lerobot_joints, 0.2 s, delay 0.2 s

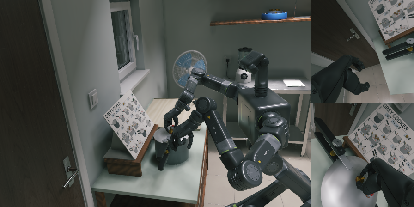R joints 113 42 -105 117 66 -70 75, 488 -121 184, 0 0 -100, 99 10 0, 8, tips 17 31 124, 16 64 125, 7 44 63, -10 41 57, -22 41 52. L joints 77 49 -34 117 64 -113 47, 460 261 304, -1 0 -100, -100 -3 1, 44, tips 15 -17 124, 24 -76 125, 6 -77 126, -10 -41 66, -21 -39 60. Torso joints 259. Base. Camera 546 1216 911, 2 -93 -38, -100 1 -7
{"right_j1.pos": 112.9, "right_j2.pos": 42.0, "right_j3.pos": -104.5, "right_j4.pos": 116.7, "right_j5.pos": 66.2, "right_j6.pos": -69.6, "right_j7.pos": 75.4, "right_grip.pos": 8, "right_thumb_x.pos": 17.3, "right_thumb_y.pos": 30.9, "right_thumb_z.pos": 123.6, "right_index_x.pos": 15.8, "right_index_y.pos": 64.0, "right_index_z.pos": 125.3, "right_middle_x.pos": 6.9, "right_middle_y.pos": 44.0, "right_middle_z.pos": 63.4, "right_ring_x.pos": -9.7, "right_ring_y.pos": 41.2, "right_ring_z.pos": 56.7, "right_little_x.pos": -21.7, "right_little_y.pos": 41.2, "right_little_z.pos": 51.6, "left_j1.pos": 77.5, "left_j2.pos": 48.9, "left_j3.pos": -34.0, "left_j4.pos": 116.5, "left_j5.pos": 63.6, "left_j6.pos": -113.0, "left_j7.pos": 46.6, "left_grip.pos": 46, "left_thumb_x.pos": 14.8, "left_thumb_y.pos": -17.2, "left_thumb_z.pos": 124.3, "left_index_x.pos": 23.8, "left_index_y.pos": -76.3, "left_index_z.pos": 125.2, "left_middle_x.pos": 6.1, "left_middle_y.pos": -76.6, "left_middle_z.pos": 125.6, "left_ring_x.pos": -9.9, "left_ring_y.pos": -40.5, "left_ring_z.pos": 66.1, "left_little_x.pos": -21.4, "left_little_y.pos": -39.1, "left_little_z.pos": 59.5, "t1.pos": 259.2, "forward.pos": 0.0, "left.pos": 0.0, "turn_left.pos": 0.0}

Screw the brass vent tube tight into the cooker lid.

{"right_j1.pos": 113.8, "right_j2.pos": 23.6, "right_j3.pos": -105.9, "right_j4.pos": 104.2, "right_j5.pos": 77.0, "right_j6.pos": -101.0, "right_j7.pos": 126.9, "right_grip.pos": 0, "right_thumb_x.pos": 17.2, "right_thumb_y.pos": 43.6, "right_thumb_z.pos": 119.8, "right_index_x.pos": 17.6, "right_index_y.pos": 49.0, "right_index_z.pos": 120.2, "right_middle_x.pos": 6.8, "right_middle_y.pos": 44.8, "right_middle_z.pos": 62.6, "right_ring_x.pos": -10.7, "right_ring_y.pos": 43.2, "right_ring_z.pos": 55.7, "right_little_x.pos": -21.5, "right_little_y.pos": 41.8, "right_little_z.pos": 51.2, "left_j1.pos": 77.8, "left_j2.pos": 48.8, "left_j3.pos": -33.9, "left_j4.pos": 116.5, "left_j5.pos": 63.7, "left_j6.pos": -113.2, "left_j7.pos": 46.6, "left_grip.pos": 46, "left_thumb_x.pos": 14.9, "left_thumb_y.pos": -17.6, "left_thumb_z.pos": 124.3, "left_index_x.pos": 23.8, "left_index_y.pos": -75.9, "left_index_z.pos": 125.1, "left_middle_x.pos": 6.1, "left_middle_y.pos": -76.0, "left_middle_z.pos": 125.6, "left_ring_x.pos": -9.9, "left_ring_y.pos": -40.5, "left_ring_z.pos": 66.4, "left_little_x.pos": -21.5, "left_little_y.pos": -39.1, "left_little_z.pos": 59.9, "t1.pos": 258.0, "forward.pos": 0.0, "left.pos": 0.1, "turn_left.pos": 0.0}
